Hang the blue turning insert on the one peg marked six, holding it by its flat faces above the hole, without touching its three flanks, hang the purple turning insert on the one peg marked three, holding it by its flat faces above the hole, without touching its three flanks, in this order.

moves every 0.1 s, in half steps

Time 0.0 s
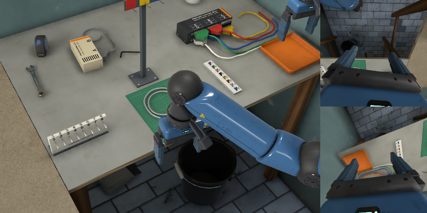C547 R614695512500600500407500464094e668646453 L519708404500600500407500464094e588675374

R498498497 L498500497
R498502497 L498506497
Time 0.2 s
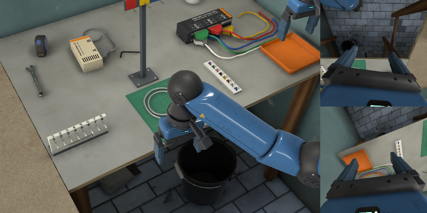C547 R614695512500600500407500464094e668646453 L519708404500600500407499464094e588675374

R498516497e500516500 L499518498e500516500
R498532497e500534500 L499532498e500534500
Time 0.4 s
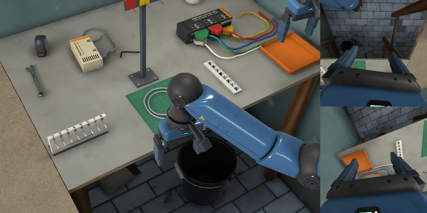C547 R614698512500600500407500464094e668647453 L519711404500600500407500464094e589676374

R499544498e500544500 L499544498e500544500
R500552500e502544499 L500552500e502544499
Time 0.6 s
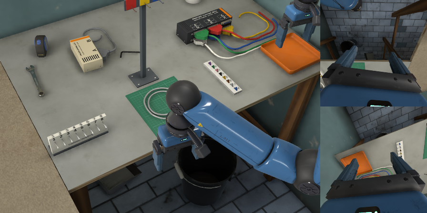C547 R614703511500600500407500464094e668652453 L518716403500600500407500464094e589681374

R501550502e502542499 L501550502e502542499
R503542500e500542500 L501542502e500540500
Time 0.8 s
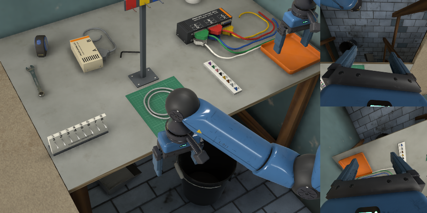C547 R614708511500600500407500464094e668657453 L518721403500600500407500464094e589685374

R500538500e500540500 L500538500e500540500
R499538498e500540500 L502538499e500540500
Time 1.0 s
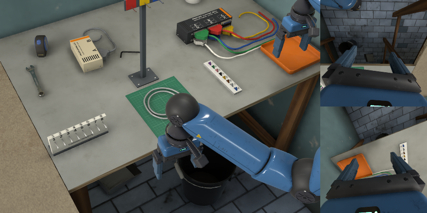C547 R614712512500600500407500464094e668661453 L519725404500600500407500464094e589690374

R499538498e500540500 L502538499e500540500
R500538500e500540500 L500538500e500540500
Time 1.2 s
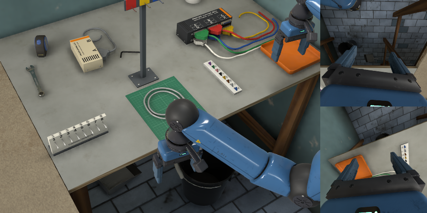C547 R614717511500600500407500464094e668666453 L519730404500600500407500464094e589694374

R500532500e500540500 L500532500e497540500
R500518500e498532501 L500518500e496532501
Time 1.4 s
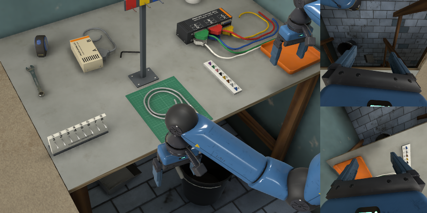C547 R614721511500600500407500464094e668670453 L519734404500600500407500464094e589699374

hold
hold
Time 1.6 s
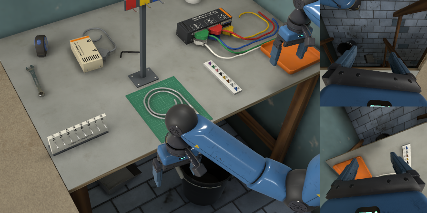C547 R614721512500600500407500464094e668672453 L519734404500600500407500464094e588701374

hold
hold
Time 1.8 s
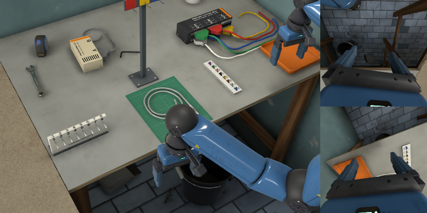C547 R614721511500600500407500464094e668672453 L519734404500600500407500464094e588701374

hold
B502502497
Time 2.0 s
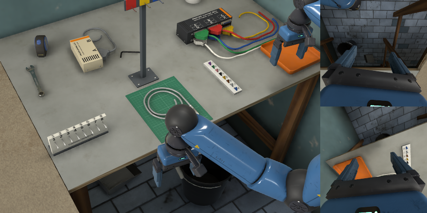C547 R614721511500600500407500464094e668672453 L519734404500600500407500464094e588701374

B507508489
B514516478
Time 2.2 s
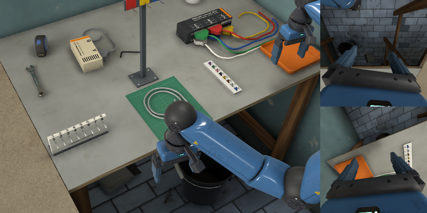C547 R615720513499600500406499466094e668672454 L517733408499600500406499466094e587701376

B520524467
B526530458
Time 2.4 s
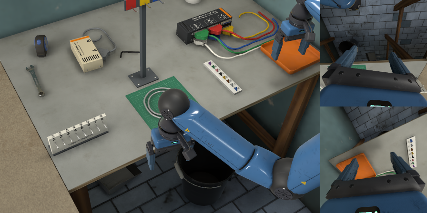C547 R616720517499600500405499470094e666672456 L514733416499600500405499470094e581701382

B530534452
B532536450
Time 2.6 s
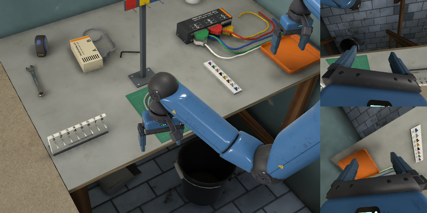C547 R617721525500600500403500477094e663672460 L508734431500600500403500477094e574701392

B531535450
B529532453
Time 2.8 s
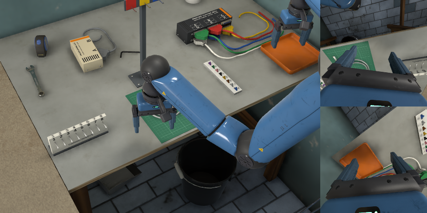C547 R620721532500600500401500484094e661672464 L504734447500600500401500484094e566701403

B525528459
R504498498 B519523468
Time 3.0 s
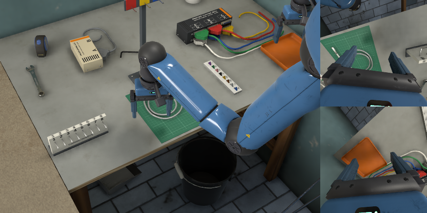C547 R623721540500600500400500492094e659672467 L501734463500600500400500492094e561701413

B513515479
B506506491
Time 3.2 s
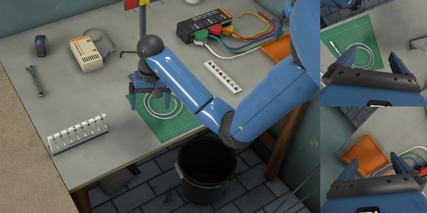C547 R624721542500600500400500494094e658672469 L500734469500600500400500494094e558701418

hold
hold
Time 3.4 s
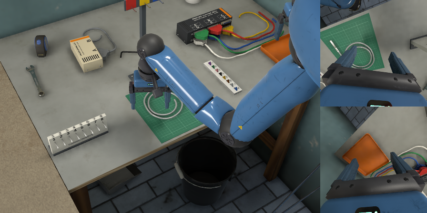C547 R625721542500600500400500494094e658672470 L500734469500600500400500494094e558701419

hold
hold
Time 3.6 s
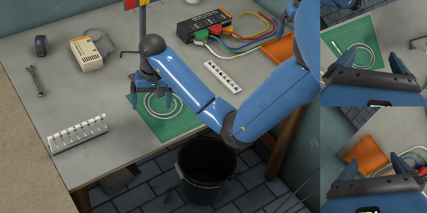C547 R626720541500600500400500494094e658672470 L501733468499600500400499494094e558701419

hold
hold
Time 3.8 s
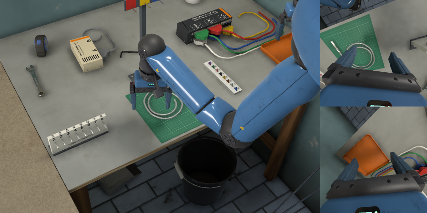C547 R625721542500600500400500494094e658672470 L501734469500600500400500494094e558701419

hold
hold
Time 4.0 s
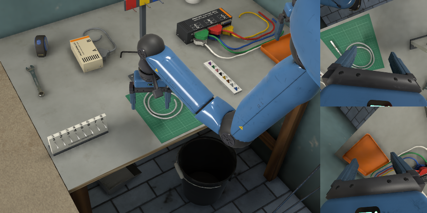C547 R625721542500600500400500494094e658672470 L501734469500600500400500494094e558701419

hold
L519498511504496505460
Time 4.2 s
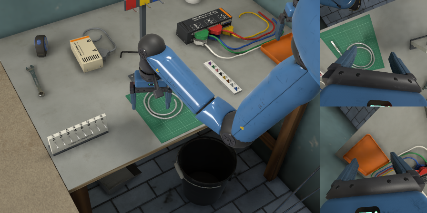C547 R625721542500600500400500494094e658672470 L501733469499600500400499494094e558701419

L538498525509492508460
L558496536510488507460
